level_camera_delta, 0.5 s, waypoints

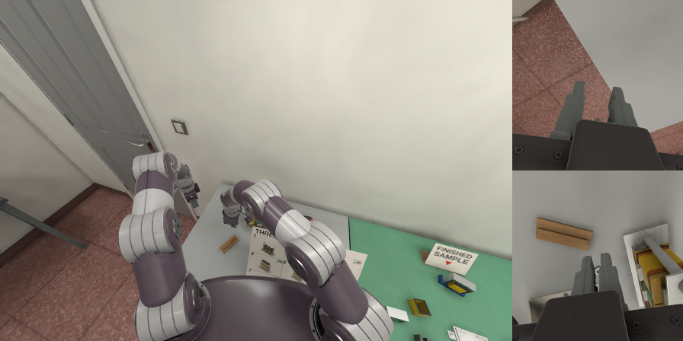R -105 787 401, -1 100 0, 35 0 94, 9. L -313 735 491, 0 100 0, 51 0 -86, 31. Base. Camera 905, 0 71 70, 100 0 0

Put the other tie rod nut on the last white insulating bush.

R627438518500435499491 L500500500 B500500500
